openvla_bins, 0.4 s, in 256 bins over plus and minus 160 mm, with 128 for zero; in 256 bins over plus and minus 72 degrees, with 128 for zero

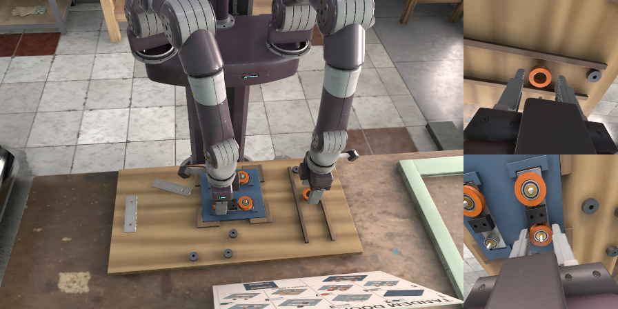R -31 130 978, -4 61 79, 10 79 -61, 37. L 217 100 1011, -3 62 79, -9 -78 61, 52. Base. Camera 899, 3 -62 -79

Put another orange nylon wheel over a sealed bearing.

128 128 129 128 128 128 127 128 131 131 128 128 128 141 128 128 128
